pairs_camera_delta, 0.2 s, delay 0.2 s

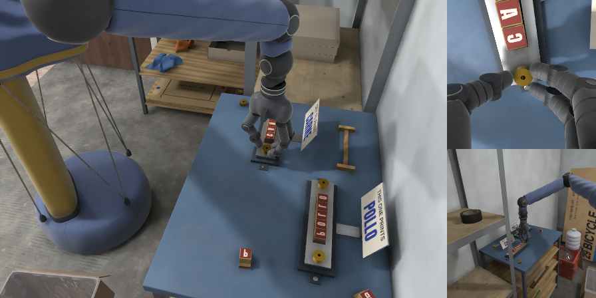R 119 -11 1019, 0 71 70, 88 33 -33, 21, tips 0 -23 175, 15 20 177, -15 22 178. Base. Camera 761, -1 -71 -70

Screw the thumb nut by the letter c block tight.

position x=+0 y=-5 z=-6 rotation rx=-0.3 ry=-30.8 rz=-30.7 grip=+3 thumb thumb_x=+0 thumb_y=-1 thumb_z=+1 index index_x=+0 index_y=+3 index_z=+1 middle middle_x=+0 middle_y=+2 middle_z=+0 | base forward=+0 left=+0 turn_left=+0.0
